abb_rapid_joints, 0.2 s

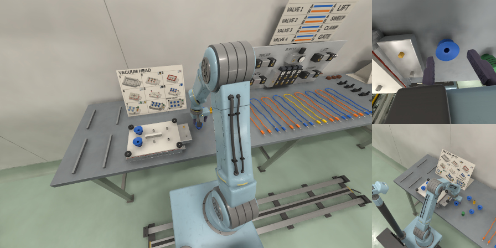R joints -6 27 -6 117 -5 42 -22, 501 6 65, 0 1 -100, 12 -99 -1, 59. Torso joints 499. Base. Camera 17 168 624, 65 -14 -75, -21 -98 0
MoveAbsJ [-5.7,27.1,-6.5,116.6,-5.5,42.4,-22.5], vmax, fine, tool0;
g_MoveTo 59.2;
Set_torso [498.9];
Set_base [0.0,0.0,0.0];

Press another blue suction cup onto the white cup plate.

MoveAbsJ [-5.7,27.1,-6.5,116.7,-5.5,42.3,-22.3], vmax, fine, tool0;
Set_base [0.0,0.2,0.0];
